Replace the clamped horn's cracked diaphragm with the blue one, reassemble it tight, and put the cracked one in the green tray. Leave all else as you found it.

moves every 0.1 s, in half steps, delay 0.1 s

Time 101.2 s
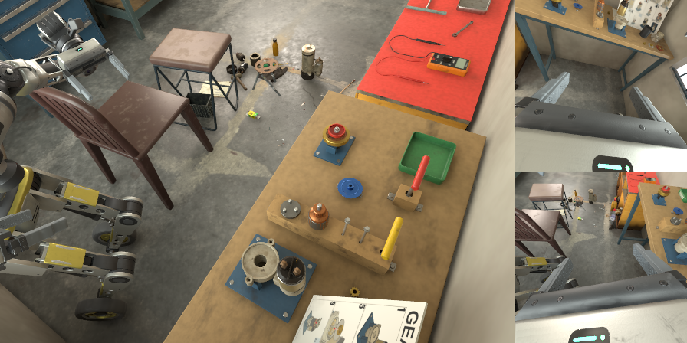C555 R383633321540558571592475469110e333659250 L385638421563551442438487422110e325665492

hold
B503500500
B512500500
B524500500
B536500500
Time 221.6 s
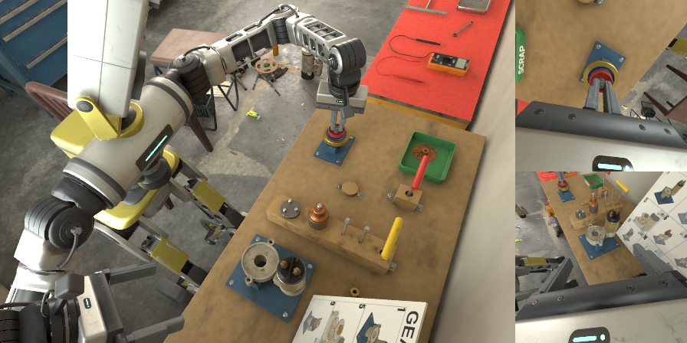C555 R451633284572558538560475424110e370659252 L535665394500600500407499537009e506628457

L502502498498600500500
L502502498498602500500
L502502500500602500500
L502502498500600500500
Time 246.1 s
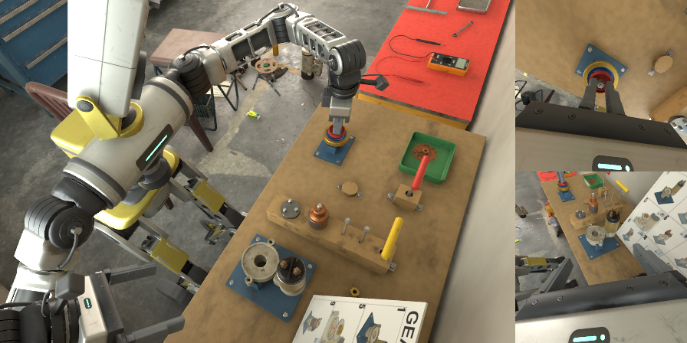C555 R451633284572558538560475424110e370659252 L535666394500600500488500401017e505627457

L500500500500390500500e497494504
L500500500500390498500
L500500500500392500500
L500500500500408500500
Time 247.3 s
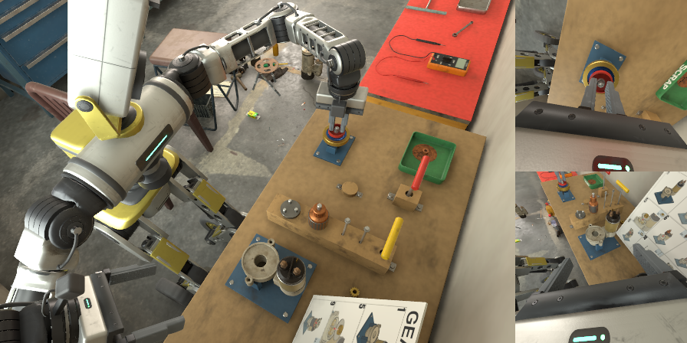C555 R451633284572558538560475424110e370659252 L535666394500600500595500468012e505627458

hold
hold
L500500500500506500500
L500500500500534500500
L500500500500564500500e500494498
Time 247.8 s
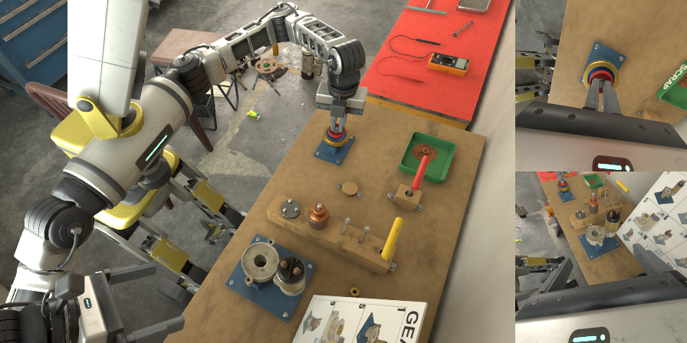C555 R451633284572558538560475424110e370659252 L535666394500600500594500467009e505627458

L500500500500586500500
L502500500500600500500
L502500500500606500500
L502500500500606500500
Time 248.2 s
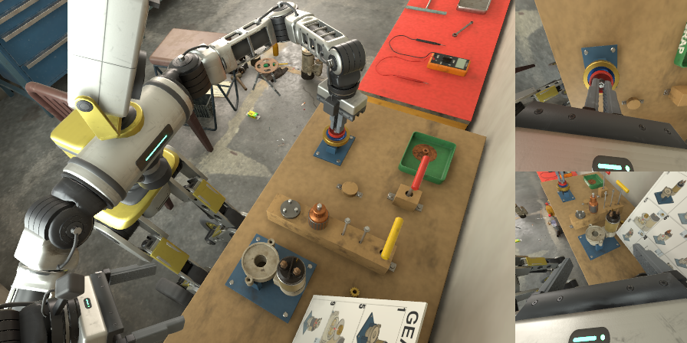C555 R451633284572558538560475424110e370659252 L535666394500600500558500419009e505626458

L502500500500604500500
L502500500500604500500
L502500500500606500500e500494498
L502500498500606500500
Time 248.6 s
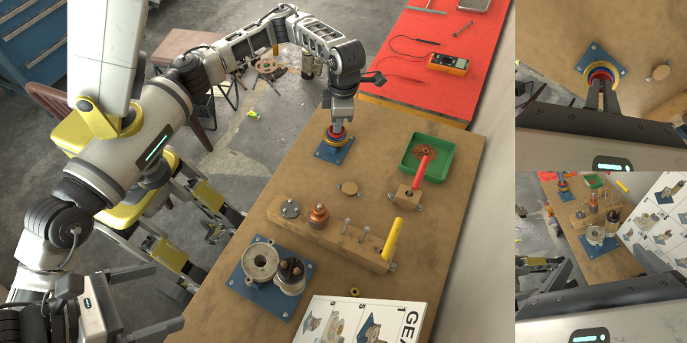C555 R451633284572558538560475424110e370659252 L535666394500600500483500401009e505627457

L502500498498604500500
L502500498498604500500
L500500498498606500500
L500500498500606500500
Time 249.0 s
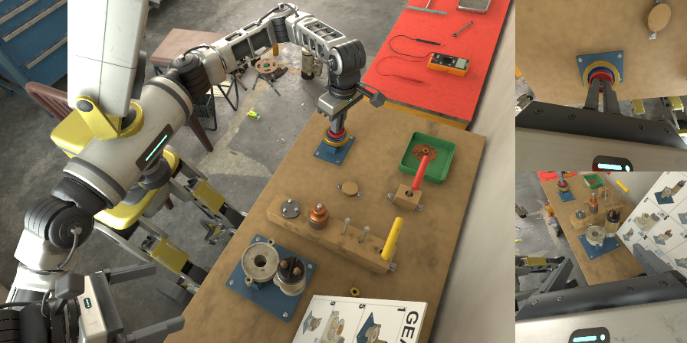C555 R451633284572558538560475424110e370659252 L535666394499600500418500443009e505627457

L500500498500606500500
L500500498498606500500
L500500498498606500500e497498504
L500500498500606500500
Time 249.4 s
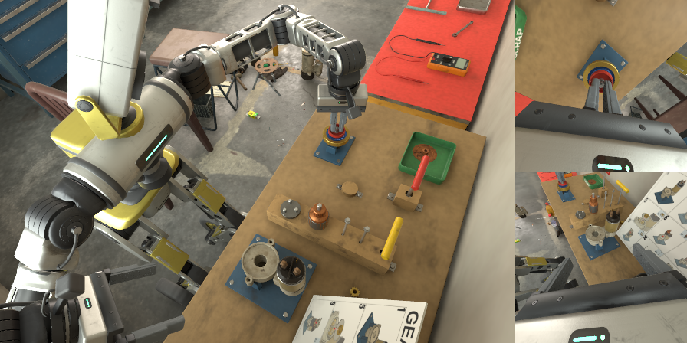C555 R451633284572558538560475424110e370659252 L535666394500600500402500520009e505628457

L500500498500604500500
L500500498500604502500
L500500498500606502500
L500500498500604500500
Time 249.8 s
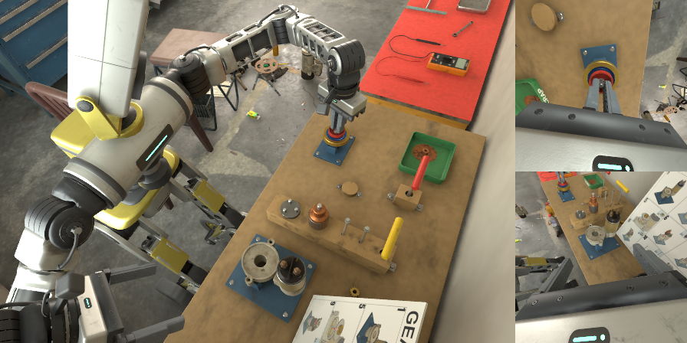C555 R451633284572558538560475424110e370659252 L535666394500600500445500584009e505628457

L500500500500590500500e497496504
L500500500500574500500
L500500500500552500500
L500500500500532500500
